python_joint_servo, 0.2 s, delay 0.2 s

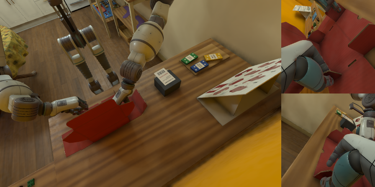R joints 16 38 -20 108 75 -77 -60, 485 -177 49, 1 9 -100, 8 99 9, 18, tips 21 31 153, 23 85 154, 8 54 93. L joints 61 41 -82 98 63 -35 -38, 637 37 38, 38 1 -93, -4 100 -1, 0, tips 22 -50 153, 25 -67 155, 9 -56 79. Torso joints 560. Base. Camera 952 35 688, -49 18 -85, 50 86 -11
right.servo_j([0.287, 0.663, -0.357, 1.889, 1.305, -1.338, -1.040])
right.gripper.move(0.018)
right.move_thumb(0.021, 0.031, 0.153)
right.move_index(0.023, 0.085, 0.154)
right.move_middle(0.008, 0.054, 0.093)
left.servo_j([1.071, 0.718, -1.430, 1.713, 1.095, -0.609, -0.670])
left.gripper.move(0.000)
left.move_thumb(0.022, -0.050, 0.153)
left.move_index(0.025, -0.067, 0.155)
left.move_middle(0.009, -0.056, 0.079)
torso.move(0.560)
base.move(0.000, 0.000, 0.000)

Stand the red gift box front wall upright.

right.servo_j([0.290, 0.663, -0.356, 1.889, 1.306, -1.340, -1.040])
right.gripper.move(0.011)
right.move_thumb(0.021, 0.037, 0.153)
right.move_index(0.023, 0.082, 0.155)
right.move_middle(0.008, 0.055, 0.093)
left.servo_j([1.069, 0.715, -1.433, 1.706, 1.095, -0.609, -0.672])
left.move_thumb(0.031, -0.068, 0.147)
left.move_index(0.028, -0.050, 0.148)
